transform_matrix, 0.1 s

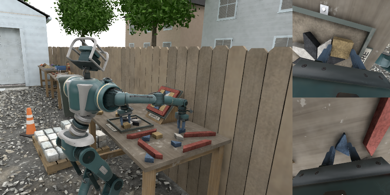R 603 -412 37, 0 -1 -100, -23 -97 1, 39. L 326 -60 52, 8 -3 -100, -96 25 -8, 58. Base. Camera -683 -1189 623, 72 65 -23, 68 -74 3
right matrix: 0.972 -0.235 -0.004 0.603 -0.235 -0.972 -0.009 -0.412 -0.001 0.010 -1.000 0.037; gripper: 0.039
left matrix: -0.253 -0.964 0.080 0.326 -0.968 0.251 -0.027 -0.060 0.005 -0.084 -0.996 0.052; gripper: 0.058
base: 0.000 0.000 0.000

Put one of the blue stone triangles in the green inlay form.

right matrix: 0.972 -0.235 -0.003 0.603 -0.235 -0.972 -0.010 -0.411 0.000 0.010 -1.000 0.038; gripper: 0.000
left matrix: -0.253 -0.964 0.085 0.326 -0.967 0.252 -0.028 -0.061 0.006 -0.089 -0.996 0.050; gripper: 0.048
